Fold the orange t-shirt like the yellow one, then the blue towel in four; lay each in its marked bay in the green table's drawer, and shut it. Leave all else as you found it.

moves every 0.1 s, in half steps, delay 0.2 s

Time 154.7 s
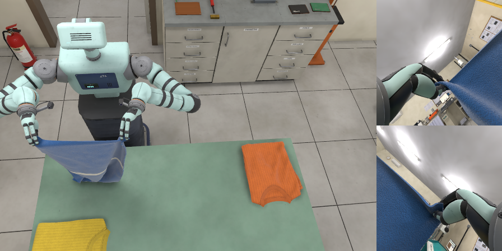C561 R378725357530551420518414452000t513538602i517548605m503548604e298763410 L456724364485551415509586551000t514462602i519449606m503456603e520767432

R496460504494500497500 L500460502494500501500
R498476502 L500476504
L500490504
R500498504498502500500
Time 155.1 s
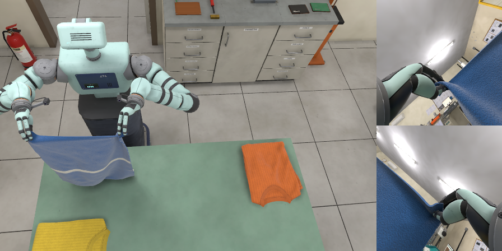C561 R377717357531548418517412455000t513538602i517548605m503548604e299760409 L455717364485548413508588547000t514462602i519449606m503456603e518764430

Rm501488494
hold
hold
hold
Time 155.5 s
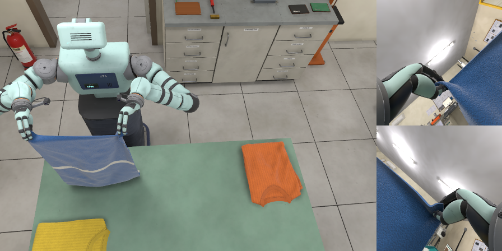C561 R377717357530547417516412456000t514538602i517548605m505548604e300760409 L455717364485547413508588547000t514462602i519449606m503456603e518764430

hold
hold
hold
hold
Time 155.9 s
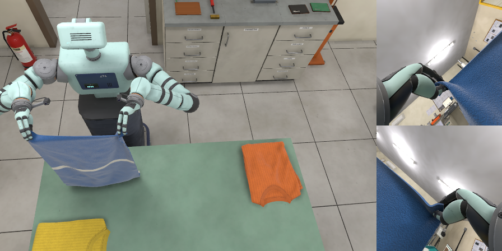C561 R377717357530547417516412456000t514538602i517548605m506548604e300760409 L455717364485547413508588547000t514462602i519449606m503456603e518764430

hold
hold
hold
hold
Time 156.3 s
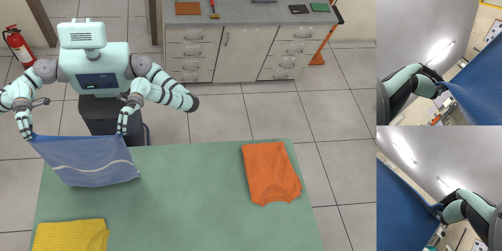C561 R377717357530547417516412456000t514538602i517548605m506548604e300760409 L455717364485547413508588547000t514462602i519449606m503456603e518764430

hold
hold
hold
hold
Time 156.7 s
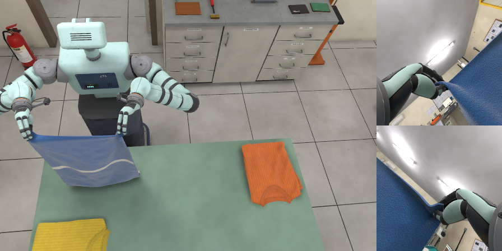C561 R377717357530547417516412456000t514538602i517548605m506548604e300760409 L455717364485547413508588547000t514462602i519449606m503456603e518764430

hold
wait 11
R498490504 L502490504
R497476506e504490500 L501478506498500500500e498486502
R499464506e508482501 L499464506e496474504
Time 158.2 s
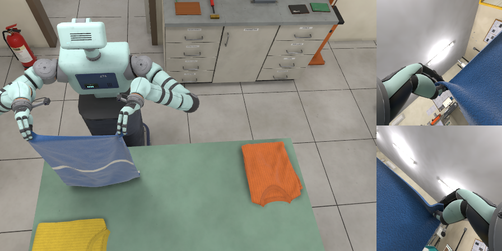C561 R377716357530547417516412456000t514538602i517548605m506548604e300759409 L455716364485547413508588547000t514462602i519449606m503456603e518763430

R499452506e510472501 L499450508e492464503
R499444506e512468499 L499444506e490460501
R500446504e512466501 L500446504e490458501
R500452502e508468503 L500452502e492462501
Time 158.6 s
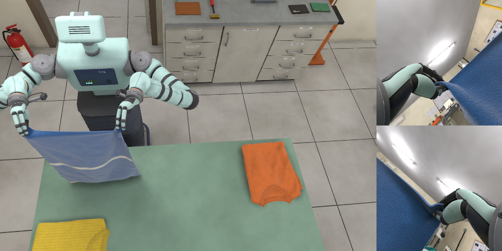C561 R377706358530547417516412456000t514538602i517548605m506548604e302753409 L455706365485547413509588546000t514462602i519449606m503456603e517755431

R498456500e506468503 L502456500e494464501
R498462500e506472503 L502462500e496468502
R500466502e506476503 L500466500e496472502
R500460502e506472501 L500460502e494468501
